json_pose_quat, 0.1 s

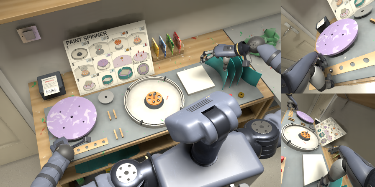R 541 -322 178, 15 20 -97, 57 78 25, 96, tips 15 -12 123, 24 105 124, 6 106 125, -10 40 66, -21 39 60. L 385 440 31, 0 1 -100, -96 -29 0, 17, tips 17 -24 106, 17 -70 108, 6 -43 74, -10 -40 66, -21 -39 59. Base. Camera -208 246 1199, 56 -15 -82, -30 -95 -3
{"right": {"position": [0.541, -0.322, 0.178], "rotation": [0.040, 0.308, 0.943, 0.118], "gripper": 0.096, "thumb": [0.015, -0.012, 0.123], "index": [0.024, 0.105, 0.124], "middle": [0.006, 0.106, 0.125], "ring": [-0.010, 0.040, 0.066], "little": [-0.021, 0.039, 0.060]}, "left": {"position": [0.385, 0.440, 0.031], "rotation": [0.001, -0.804, 0.595, 0.003], "gripper": 0.017, "thumb": [0.017, -0.024, 0.106], "index": [0.017, -0.070, 0.108], "middle": [0.006, -0.043, 0.074], "ring": [-0.010, -0.040, 0.066], "little": [-0.021, -0.039, 0.059]}, "base": [0.000, 0.000, 0.000]}

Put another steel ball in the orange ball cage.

{"right": {"index": [0.024, 0.106, 0.124], "middle": [0.005, 0.106, 0.125], "ring": [-0.010, 0.041, 0.066]}, "left": {"position": [0.385, 0.440, 0.028], "thumb": [0.017, -0.027, 0.106], "index": [0.018, -0.067, 0.108], "middle": [0.006, -0.044, 0.074], "ring": [-0.010, -0.040, 0.065], "little": [-0.022, -0.039, 0.060]}}
